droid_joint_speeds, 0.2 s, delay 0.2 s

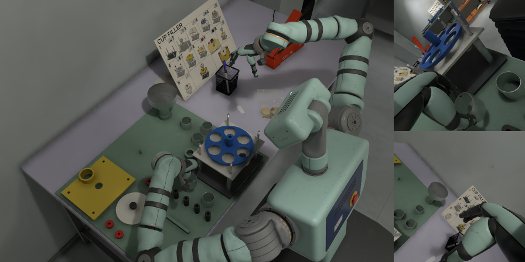R joints 151 93 -104 123 -111 90 -147, 475 -239 1096, 0 0 -100, 100 0 0, 81, tips 13 -10 103, 18 89 104, 3 90 105. L joints 60 55 -38 117 115 -87 -2, 446 97 841, 0 0 -100, 2 100 0, 25, tips 13 -13 105, 13 -64 105, 5 -37 57. Torso joints 149. Base. Camera -29 643 1993, 40 -49 -78, -78 -62 -1

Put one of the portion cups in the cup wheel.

[0.00, 0.00, 0.00, 0.00, 0.00, 0.00, 0.00, 0.00, 0.000, 0.000, 0.000, 0.000, 0.000, 0.000, 0.000, 0.000, 0.000, 0.62, -0.13, -0.10, -0.07, 0.63, -0.31, 0.05, 0.87, 0.000, 0.000, 0.000, 0.000, 0.000, 0.000, 0.000, 0.000, -0.007, 0.000, 0.000, 0.000, 0.00]
